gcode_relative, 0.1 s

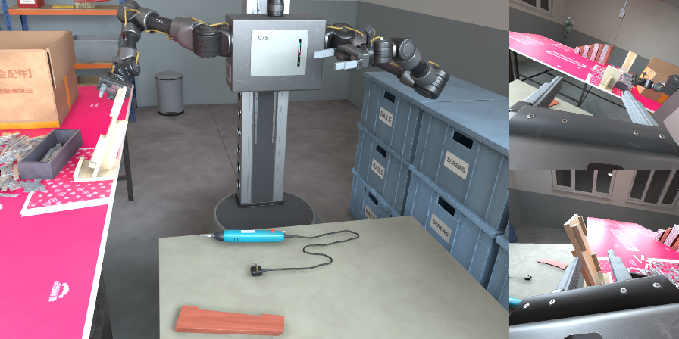R 239 -604 499, 99 -7 -8, -3 -93 36, 49. L 427 79 646, 24 -97 -7, -96 -24 10, 110. Camera 1748 -424 918, -89 19 -43, 20 98 2

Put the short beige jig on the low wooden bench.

T1 G91 G1 X1.6 Y5.2 Z-9.0 A-0.7 B0.5 C0.6 S49.0
